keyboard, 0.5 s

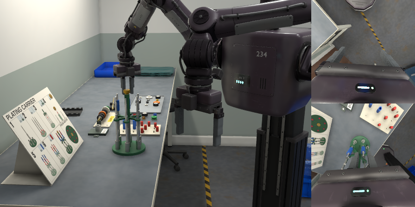R -128 407 1584, 0 100 1, 88 0 48, 26. L 102 344 888, 0 100 0, 70 0 -72, 110. Base. Camera 659, 0 28 96, 100 1 0

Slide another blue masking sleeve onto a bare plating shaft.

R> a24 f31 w62 e6
